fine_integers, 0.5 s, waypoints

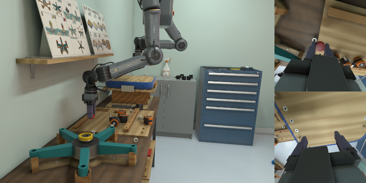R 170 -330 312, 0 0 -100, 0 -100 0, 94. L 317 405 106, 0 0 -100, 2 -100 0, 32. Base. Camera -98 1544 474, 14 -97 -19, -99 -15 3
17014,-32959,31169,-31407,-1,2,9400,31651,40541,10638,31387,294,20,3196,0,0,0

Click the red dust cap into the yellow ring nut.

17013,-32971,31181,-31411,-2,7,9400,29447,54496,13034,28291,13764,134,0,-1,-6,0
